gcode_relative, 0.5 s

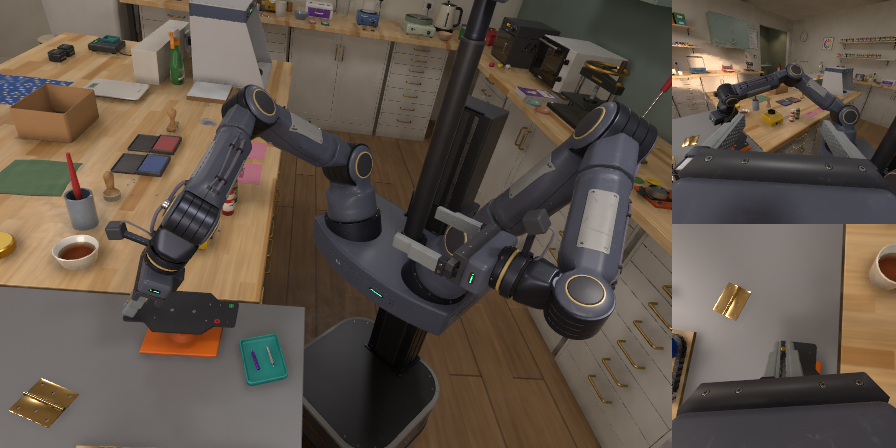R 685 -119 88, 43 -26 -86, -52 -85 0, 5. L 358 216 341, 7 -100 -7, -100 -6 -3, 110. Camera 848 453 702, -62 -52 -59, -71 69 14

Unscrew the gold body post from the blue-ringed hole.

T1 G91 G1 X-0.1 Y-1.1 Z-0.1 A0.2 B0.2 C50.3 S0.0
T2 G91 G1 X0.2 Y-0.2 Z0.0
